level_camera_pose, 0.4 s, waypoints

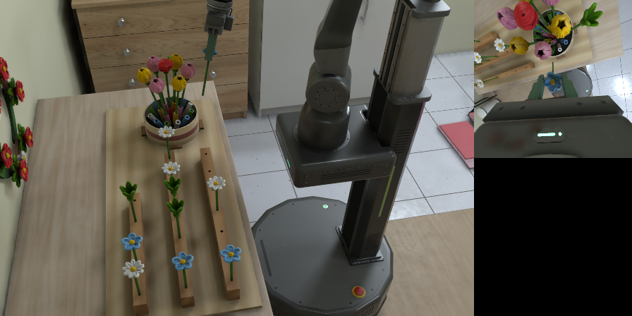R -76 779 1226, -21 95 -23, 6 25 97, 34. Base. Camera 1030, 0 69 72, 100 0 0
R481695556479595477506525597034 B500500500

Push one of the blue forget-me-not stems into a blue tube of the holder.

R470706575470587460478535591032
